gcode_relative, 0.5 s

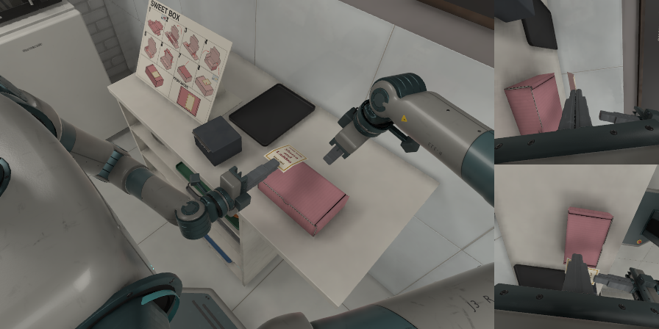R 601 -64 205, 0 30 -95, -100 1 0, 0. L 519 46 144, 99 -2 -11, 11 0 99, 0. Camera 128 -266 819, 41 43 -80, 72 -69 0

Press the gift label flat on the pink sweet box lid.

T1 G91 G1 X9.2 Y10.5 Z-71.3 A-8.4 B0.0 C0.1 S0.0
T2 G91 G1 X-1.5 Y-68.7 Z-48.4 A-0.1 B0.1 C1.0 S0.0
